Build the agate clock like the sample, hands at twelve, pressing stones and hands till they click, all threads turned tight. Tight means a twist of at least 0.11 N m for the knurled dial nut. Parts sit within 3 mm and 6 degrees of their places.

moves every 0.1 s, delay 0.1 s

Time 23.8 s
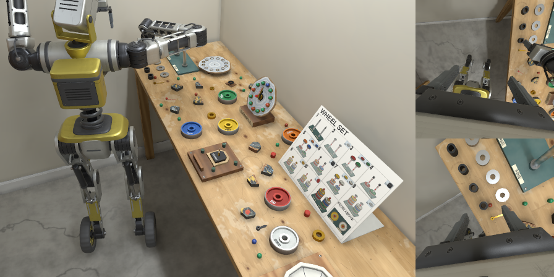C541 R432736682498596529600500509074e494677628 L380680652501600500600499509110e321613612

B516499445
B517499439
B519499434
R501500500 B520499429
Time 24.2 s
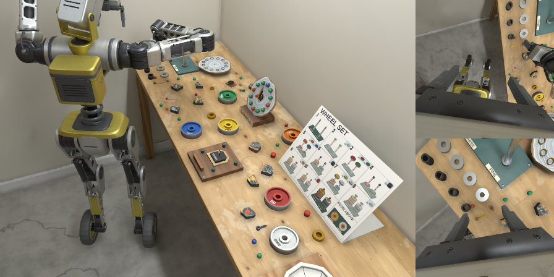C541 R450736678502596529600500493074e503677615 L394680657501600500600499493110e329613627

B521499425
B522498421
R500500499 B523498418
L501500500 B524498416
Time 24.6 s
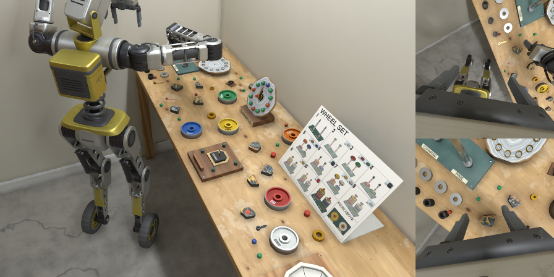C541 R473736669509596528596500471074e510677596 L413680661500600499596499472110e344613646

B524498415
B524498415
B524498416
B523498416
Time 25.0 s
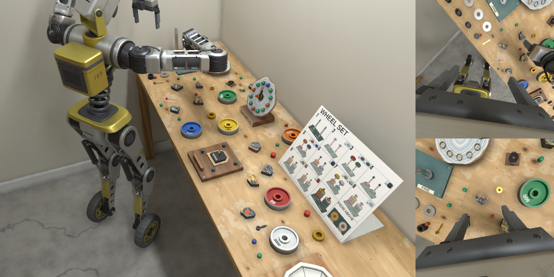C541 R496736653516596525586500448074e514677572 L437680659500600499586499448110e365613662

B523498418
B522499420
B522499424
B521499427
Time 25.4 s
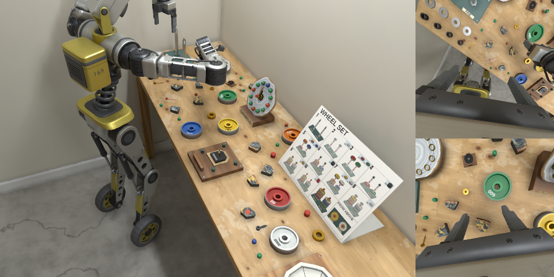C541 R514736632521596521570500429074e511677549 L458680653500600499571499429110e389613673

B519499432
B517499437
R500500500 B516499443
B515499449
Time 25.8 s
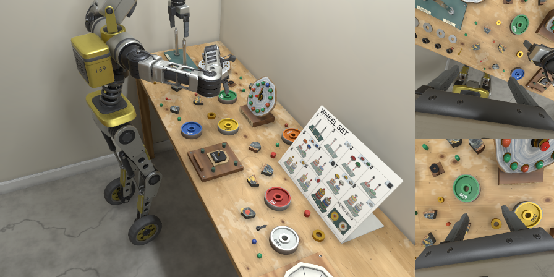C541 R524736611525596516554500416074e505677531 L474680643500600499555499416110e411613677

B513499456
B511500463
B508500470
R499499501 L499500501 B506500477
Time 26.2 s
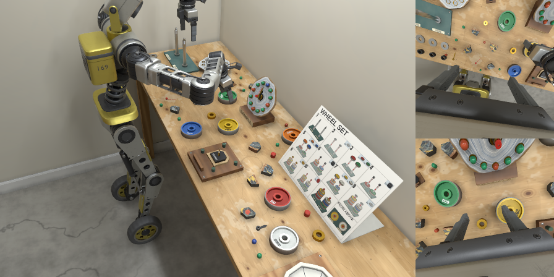C541 R529737597527596512543500409074e499677520 L483680635500600499543500410110e426613677

R500500501 B504500485
R500500501
R500500501
hold
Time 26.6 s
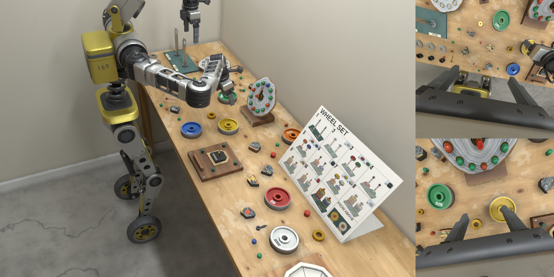C541 R530737592527596511538500407074e497677516 L486680632500600499538499408110e431613677

hold
L500500500
hold
hold
R501502514501499498460 L501505512500499500460
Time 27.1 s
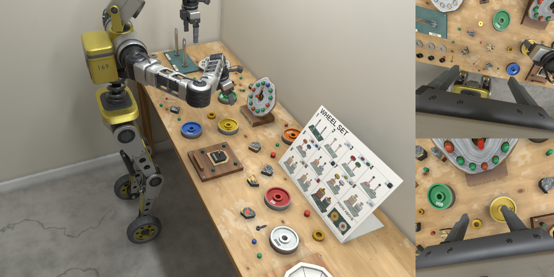C541 R530736592527596511538500408074e497677516 L486680633500600499538499408110e430613677

R501505529502498496460 L503511525500498500460
R502508544503497495460 L505516538500497500460e501510531
R502509552504496494500 L505519546500497500460e501513536
R503509556504496493500 L506522550500497500460
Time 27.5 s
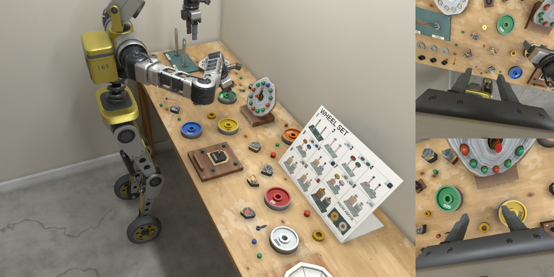C541 R531738603532594514541500409074e502678524 L487684642500600499541499409056e430615684

R502509557505496492460 L506522550500497500471e498515534
R502509557505495492460 L505523549500496500500e499520535
R502510558505495492500 L505524549501496500500e499524536
R503509558505496492500 L506526549501497500500e499527535
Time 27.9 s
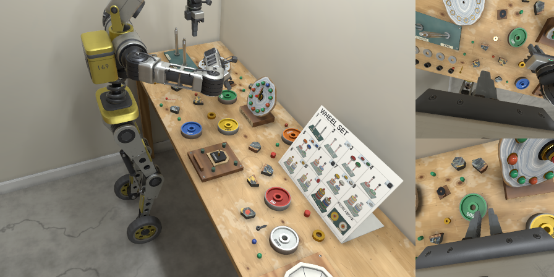C541 R532742627540589522546501411002e509682543 L490693663500600499545499411000e430622700

R503509557505496492500 L506527548500497500500e498530535
R503509557504496493500 L506529546500497500500e498533533
R502509557504495493500 L505530545501496500500e497532528
R502509557505495492500 L505532544501496500500e497531524
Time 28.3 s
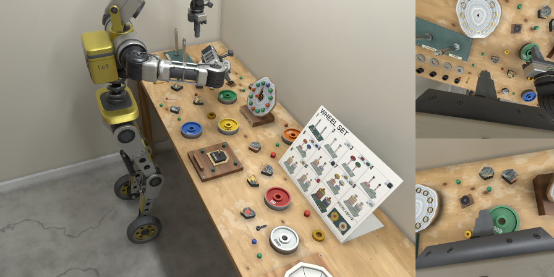C541 R533746652548582530552501414000e511687564 L492705683500600499550499413000e429635715

R503509556505496492500 L505533543500497500500e497531521
R503508555505496492500 L505534542500497500500e497528517
R502508551504496493500 L505536541501497499500e498531516
R502506540503497495500 L505537540501497499500
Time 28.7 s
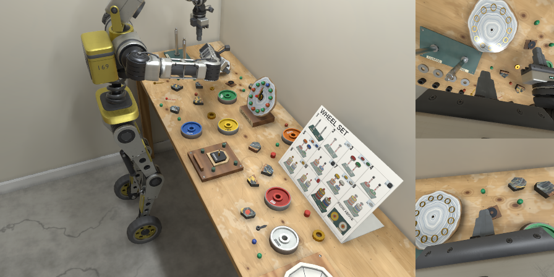C541 R534750676555574538557500418000e506693584 L495719702500600499554499416000e428648724

R502504527502498496500 L505537540500497500500
R502502513 L505537540500497500500
R501501504501499499500 L505537540501497500500
L504536537
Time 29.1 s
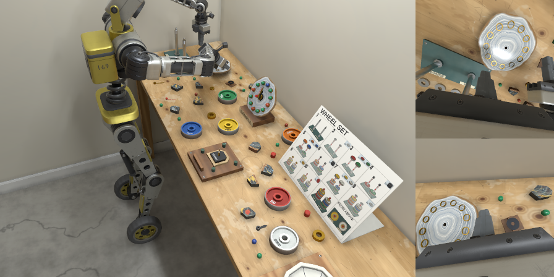C541 R535752689557570542560499420000e501695595 L497735719500600499558500418000e428659728

L504535531500498499500
L503530521
L502523510
L501512503
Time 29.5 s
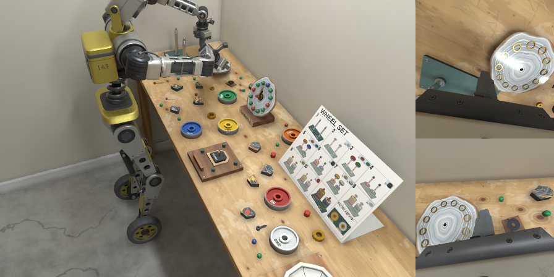C541 R535752689557570543560500420000e501695595 L498750732500600499560499420000e431669728

hold
hold
R499507502 L499507499500499500500
R498514504500499500500 L499516499
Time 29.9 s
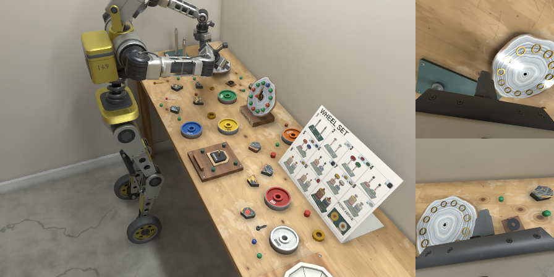C541 R535752689557570543560500420000e501695595 L499753733500600500560500420000e432670728

R497520505 L500522499e503514499
R499521503e495507504 L500522499e503516499
R500519500e495508504 L500519499e503513499
R500513500 L500514500
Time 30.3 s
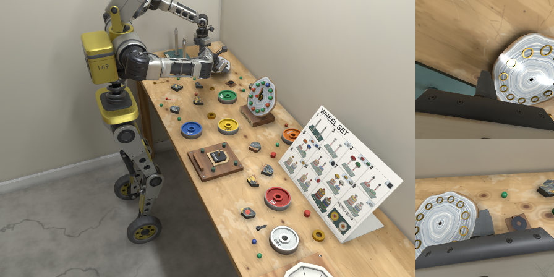C541 R534760690557570544561500421000e499699598 L498761733500600500561500421000e433675728

R499507500 L500507500
R499503500
L500500500
hold
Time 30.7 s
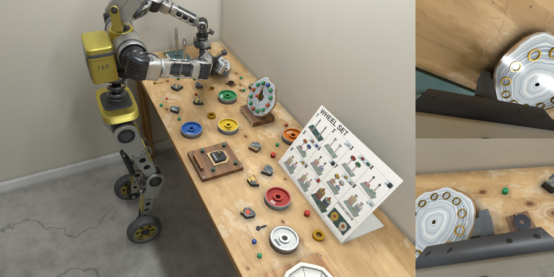C541 R534763690557570544561500421000e498701598 L498765733500600500561499421000e434678727

L501501500
R499500502 L502501498
R497500504 L503500496
R496500506 L504499494
R496500506 L504500494
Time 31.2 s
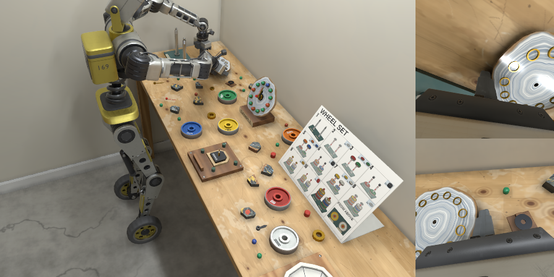C541 R534763691557570544561500421000e497701599 L499765732500600500561500421000e434678727

R495500506 L504500493500499500500
R493500508 L505500491
R491500510 L507500489
R490500512 L508500488
